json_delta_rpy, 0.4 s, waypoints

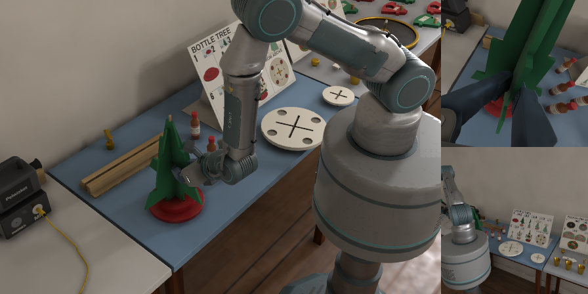R 455 278 142, 79 -15 -59, -18 -98 1, 5. Base. Camera -199 1055 1074, 43 -63 -65, -83 -56 0

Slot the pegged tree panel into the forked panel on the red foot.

{"arm": {"position": {"x": 0.4, "y": -0.7, "z": -5.8}, "rotation": {"roll": -0.3, "pitch": 0.2, "yaw": -0.1}, "grip": 0.00}, "base": {"forward": 0.0, "left": -0.1, "turn_left": 0.0}}
